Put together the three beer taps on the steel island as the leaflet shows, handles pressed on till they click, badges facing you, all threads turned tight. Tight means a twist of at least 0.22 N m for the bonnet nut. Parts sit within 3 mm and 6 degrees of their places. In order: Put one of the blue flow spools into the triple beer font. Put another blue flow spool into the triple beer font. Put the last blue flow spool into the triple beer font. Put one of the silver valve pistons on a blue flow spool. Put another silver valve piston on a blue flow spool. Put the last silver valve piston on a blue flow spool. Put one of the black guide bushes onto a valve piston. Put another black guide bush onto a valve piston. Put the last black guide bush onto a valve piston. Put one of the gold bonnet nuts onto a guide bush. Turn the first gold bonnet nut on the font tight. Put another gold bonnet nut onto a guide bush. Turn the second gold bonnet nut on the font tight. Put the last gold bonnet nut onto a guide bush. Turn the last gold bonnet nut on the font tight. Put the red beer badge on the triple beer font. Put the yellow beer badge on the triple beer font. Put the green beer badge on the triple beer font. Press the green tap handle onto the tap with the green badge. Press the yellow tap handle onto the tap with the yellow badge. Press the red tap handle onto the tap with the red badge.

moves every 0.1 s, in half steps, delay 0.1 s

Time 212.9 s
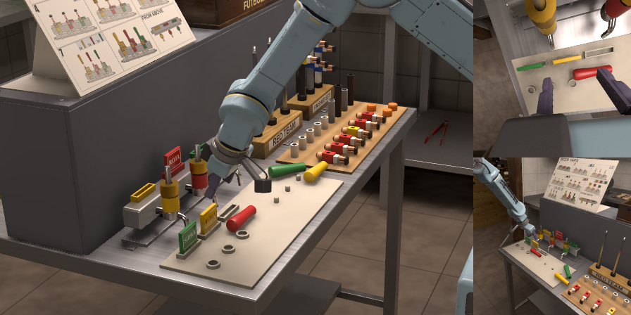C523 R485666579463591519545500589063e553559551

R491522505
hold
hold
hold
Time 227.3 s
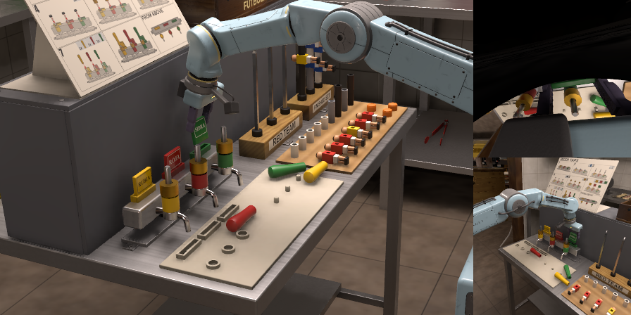C523 R473653643474596507545505589055e554590594

R500508498
R498512498501500496500
R500510498
R498510500
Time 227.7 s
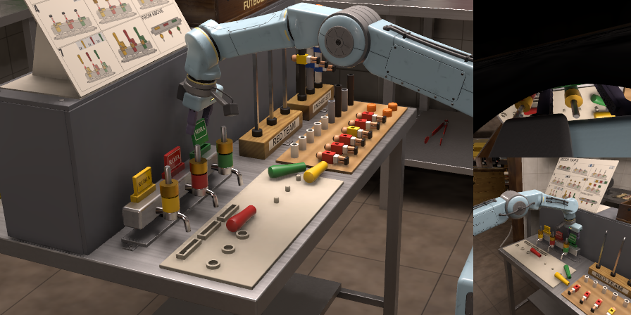C523 R473655642476597507545504589055e552592594

R497508506
R497510508
R497508508498500500500
R497508508
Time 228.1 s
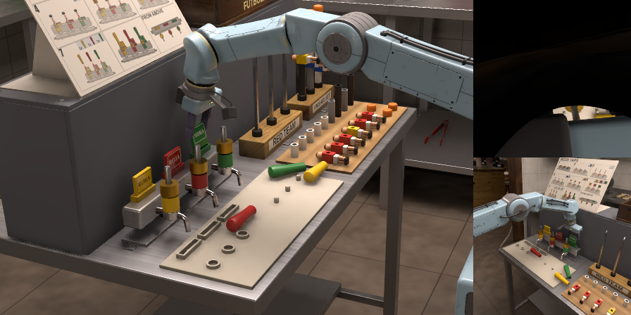C523 R473657643476597507545505589055e552596595

R497506506
hold
R500500502504500503500
R502504500509500508500
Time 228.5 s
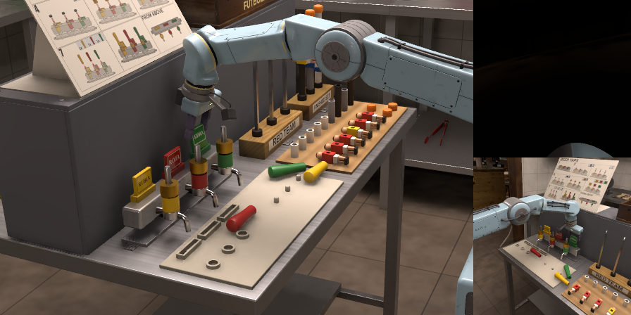C523 R472658644476597507545505589055e552598595

R502506498510500510500
R504508499510500510500
R504508499510500510500
R505506497510500510500
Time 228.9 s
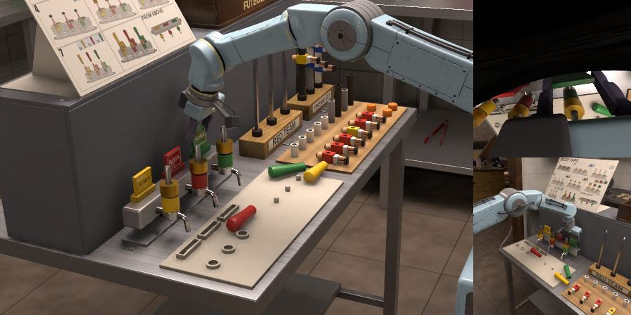C523 R473659643468594514545501589055e554587593

R503508496507500507500
R502508498505500505500
R502506498
hold
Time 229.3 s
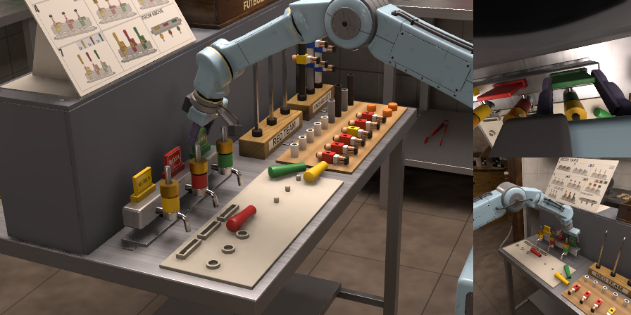C523 R473661643464592518545499589055e556583593

R500500500500502500500
hold
hold
R500502500500500500510
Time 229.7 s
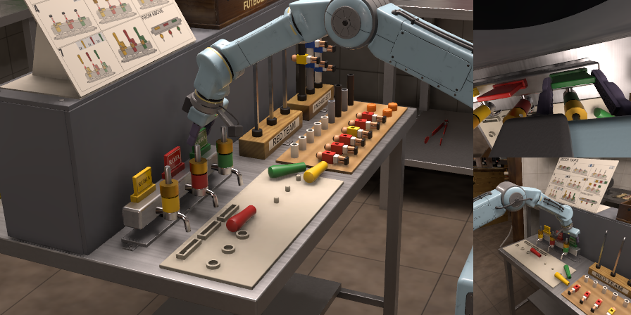C523 R473661643464591519545500589055e555583592

R500502500500500500507
hold
R502500500
R500496500
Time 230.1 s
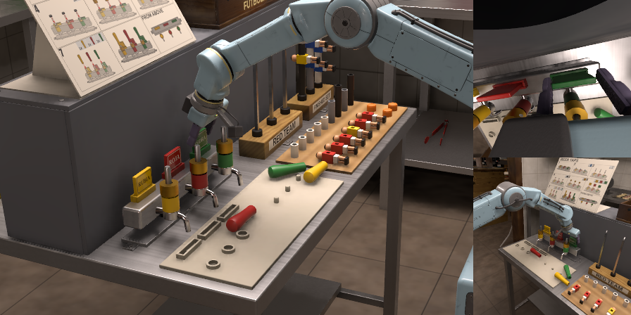C523 R473661642464591519545500589062e555583592

R498482500
R500462498500498498500
R507432497499496496500
R522418500500490490500
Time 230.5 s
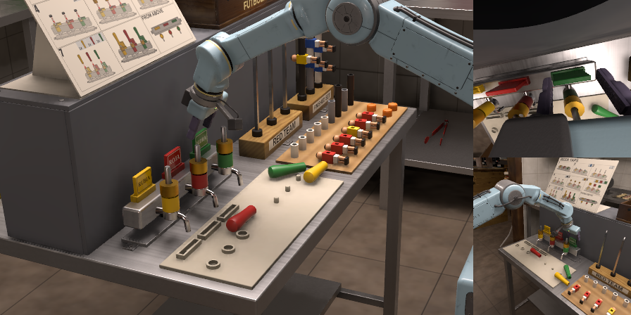C523 R474653642465592518544499590062e557579591

R554444505500474476500
R583482510499460461500
R595510513498454453500
R598518511498452453500
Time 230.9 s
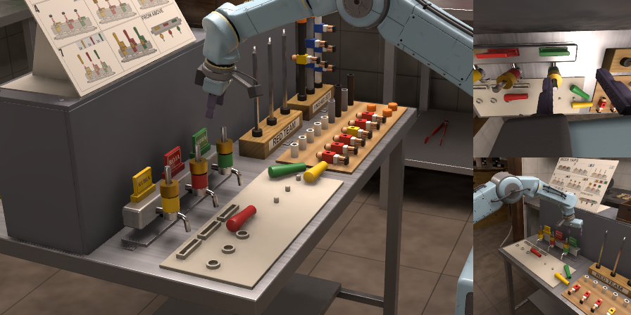C523 R490646644485598511518491598062e561574593

R596524511498452455500
R597526513498452453500
R597530513498454453500
R593538512500454455500
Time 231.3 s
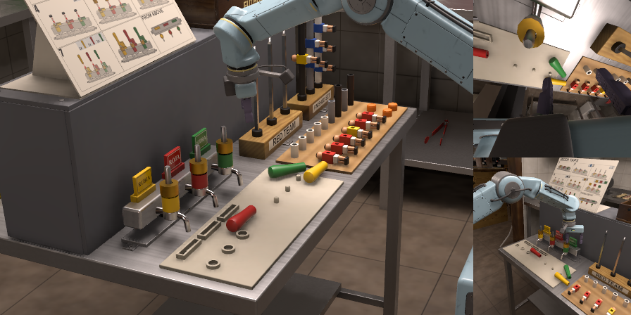C523 R510652646515598510480493598062e563573595

R579556512501462462500
R561574511499472471500
R541586509499484484500
R529584511
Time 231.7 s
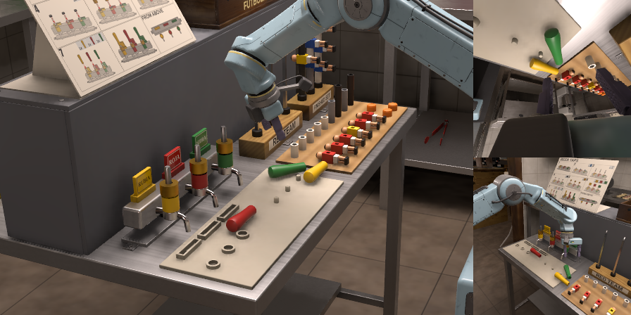C523 R524667649533593515458501591062e561577596

R517566507
R513544506
R506518503
R502506500
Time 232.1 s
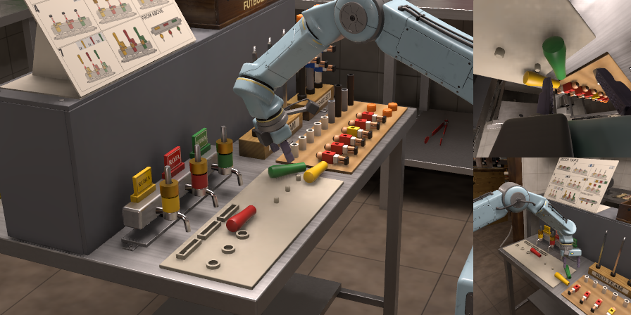C523 R527677650534593515458501591062e561582599

hold
hold
R504508501500500500474
R508518499500498500500
R512526500
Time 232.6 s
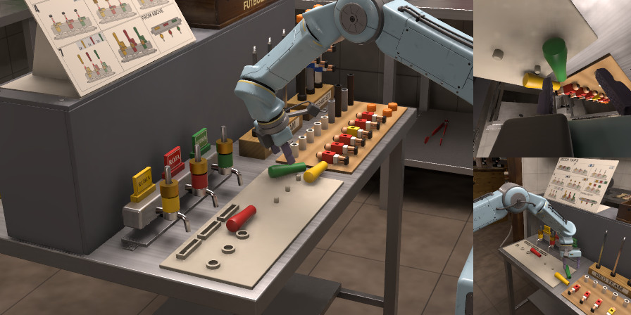C523 R528679650533593515457501590055e561583599

R512526502
R510524504
R508518503
R504510503
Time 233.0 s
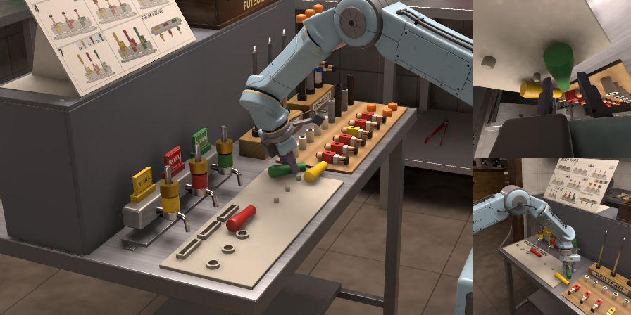C523 R530684650533593515457501590036e561585600

hold
hold
hold
R498500502500500500478
R497500504
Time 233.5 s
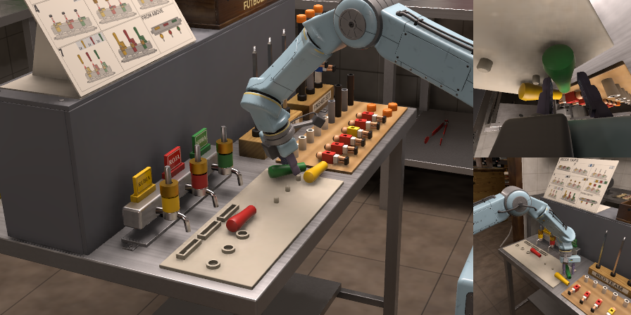C523 R530684651533593515457500590035e561585601

hold
R500500502
hold
hold
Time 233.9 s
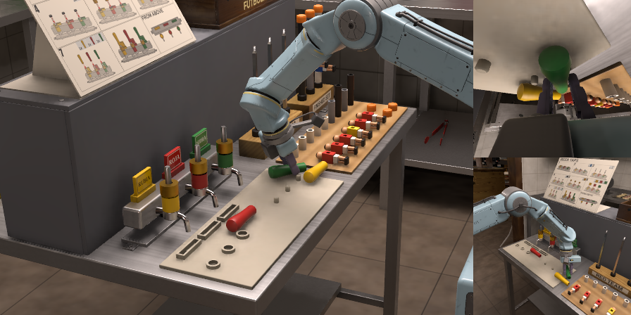C523 R530684651533593515457501590023e561586601

hold
R498486500502500502500
R494470497501502506500
R477456490502512523500
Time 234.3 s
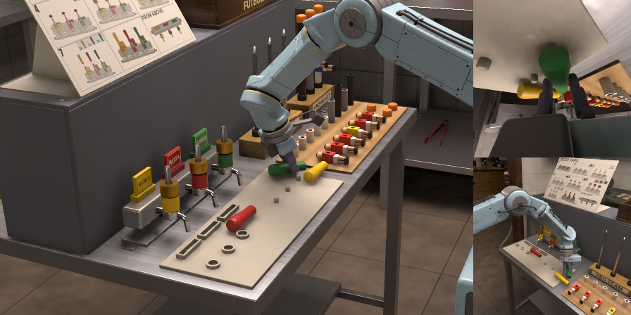C523 R529681651532594516458499591023e561583600

R460448487503522539500
R452444484506528550500
R450446483505528552500
R448446485505528554500
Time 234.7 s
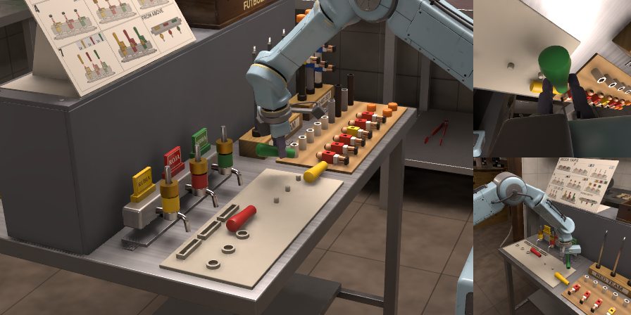C523 R519670648502599516478485596023e569569599

R452448486503528553500
R452446486505530554500
R453446488505530554500
R453446488505528554500
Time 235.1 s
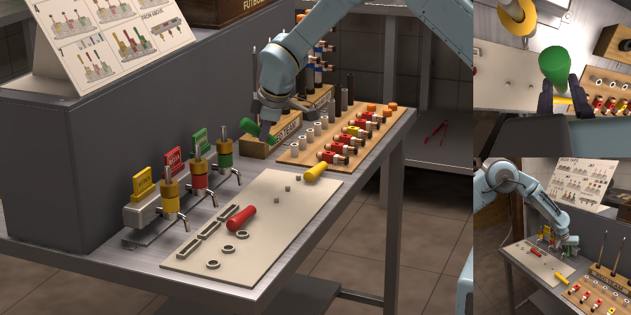C523 R509658645468592523508478597023e576559596

R453444488505528554500
R453442488507528554500
R453442488507528554500
R453440488505528554500
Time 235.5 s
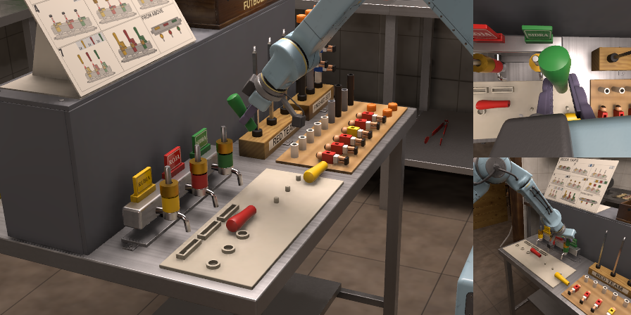C523 R499646642441572536536483592023e579553592

R453442488505528552500
R456464486506526550500
R459488489506524546500
R477514494503514527500
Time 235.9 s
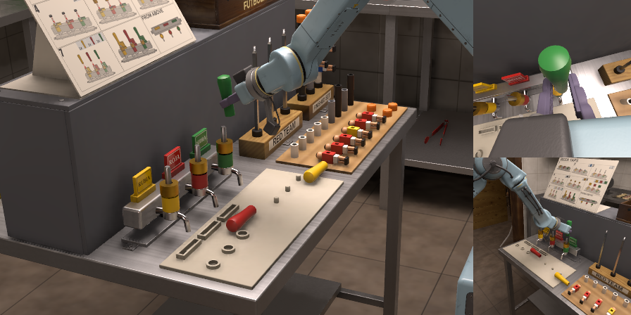C523 R490638639428546552558498582023e575553588

R490526498502506511500
R498520500
hold
hold
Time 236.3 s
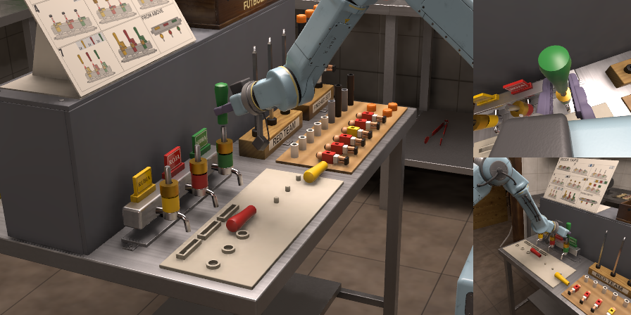C523 R488642639427542554560500580023e572557589

hold
hold
R502504498
R502508498
R500512498
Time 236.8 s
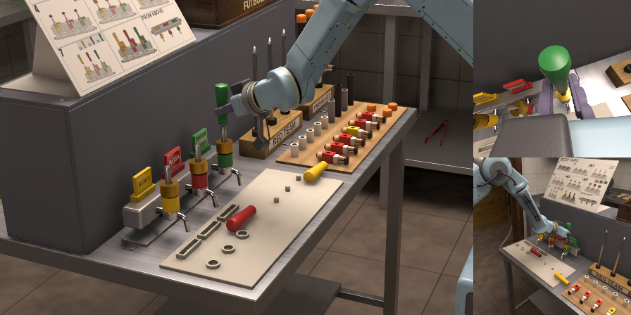C523 R489642639427542554560500580023e572557589

R500512498
R500512498
R500512500
R500512500
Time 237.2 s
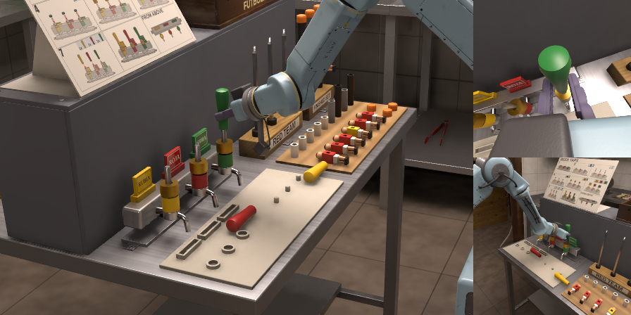C523 R489645639427542554560500580023e571559590

R500510500
R500510500
R500512500
R500510500
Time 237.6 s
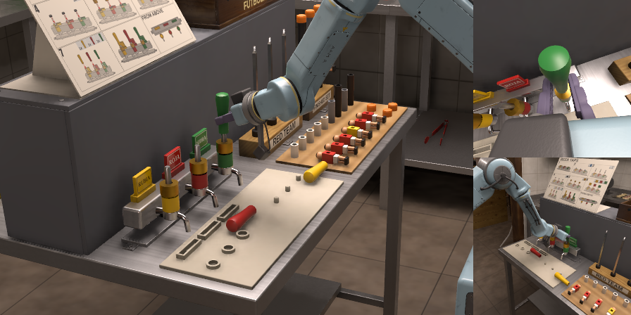C523 R489647639427542554560500580023e570560591

hold
hold
R500508500
R500512500
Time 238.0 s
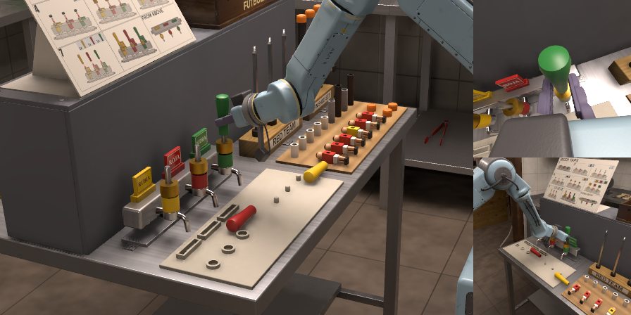C523 R489648639427542555560500580023e570561591

R500518500
R500524498
R502530498
R502534500
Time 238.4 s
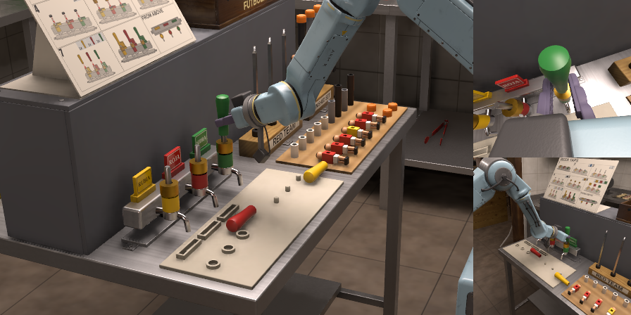C523 R489648639427539555560499580023e569561591

hold
hold
R500532498
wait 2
R502524498
